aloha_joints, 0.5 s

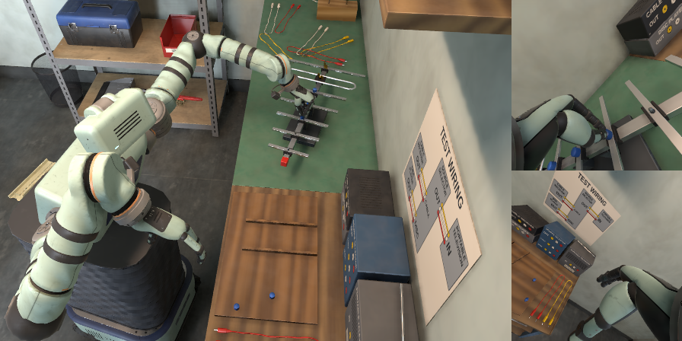R joints 140 80 -54 90 158 -151 107, 483 -264 454, 0 0 -100, 100 0 0, 81, tips 13 -10 103, 18 89 104, 3 90 105. L joints 110 113 -93 99 105 -59 43, 552 520 127, 0 0 -100, -98 -22 0, 0, tips 11 -35 104, 14 -43 105, 6 -37 57. Torso joints 95. Base. Camera 747 -603 1134, -20 62 -76, 95 31 -1
[1.911, 1.977, -1.629, 1.734, 1.840, -1.028, 0.744, 0.00, 0.011, -0.035, 0.104, 0.014, -0.043, 0.105, 0.006, -0.037, 0.057, 2.445, 1.394, -0.950, 1.569, 2.757, -2.642, 1.862, 1.00, 0.013, -0.010, 0.103, 0.018, 0.089, 0.104, 0.003, 0.090, 0.105, 0.095, 0.000, 0.000, 0.000]

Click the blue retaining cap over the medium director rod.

[1.898, 1.971, -1.639, 1.735, 1.826, -1.004, 0.744, 0.00, 0.013, -0.042, 0.102, 0.015, -0.037, 0.103, 0.006, -0.037, 0.058, 2.444, 1.390, -0.950, 1.564, 2.753, -2.642, 1.861, 1.00, 0.013, -0.010, 0.103, 0.018, 0.089, 0.104, 0.003, 0.090, 0.105, 0.095, 0.000, 0.000, 0.000]
